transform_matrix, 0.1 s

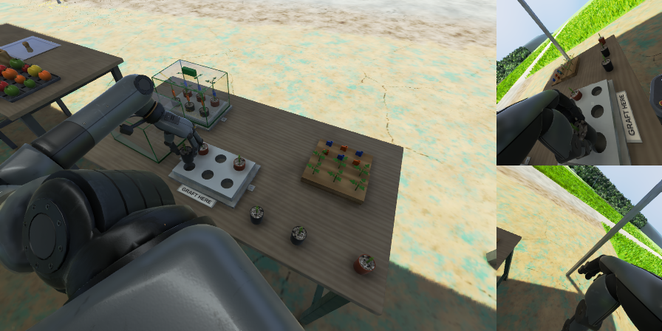R 512 -304 1319, 0 0 -100, 100 0 0, 96, tips 17 -13 122, 29 106 123, 6 107 125, -18 107 121. L 249 567 928, 0 0 -100, -79 61 0, 32, tips 17 -21 123, 26 -70 125, 6 -70 124, -14 -43 56. Base. Head 52 50. Camera 97 60 1445, 40 50 -77, 78 -62 0
right matrix: 0.000 1.000 0.000 0.512 1.000 0.000 0.000 -0.304 0.000 0.000 -1.000 1.319; gripper: 0.096; thumb: 0.017 -0.013 0.122; index: 0.029 0.106 0.123; middle: 0.006 0.107 0.125; ring: -0.018 0.107 0.121
left matrix: -0.610 -0.793 0.004 0.249 -0.793 0.610 -0.002 0.567 -0.001 -0.004 -1.000 0.928; gripper: 0.032; thumb: 0.017 -0.021 0.123; index: 0.026 -0.070 0.125; middle: 0.006 -0.070 0.124; ring: -0.014 -0.043 0.056
base: 0.000 0.000 0.000
head: 0.899 0.873

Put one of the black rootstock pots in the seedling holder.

right matrix: 0.000 1.000 0.000 0.514 1.000 0.000 0.000 -0.304 0.000 0.000 -1.000 1.319
left matrix: -0.610 -0.792 -0.003 0.247 -0.792 0.610 -0.005 0.568 0.006 0.000 -1.000 0.921; gripper: 0.018; thumb: 0.018 -0.031 0.122; index: 0.026 -0.064 0.124; middle: 0.006 -0.064 0.123; ring: -0.013 -0.043 0.056
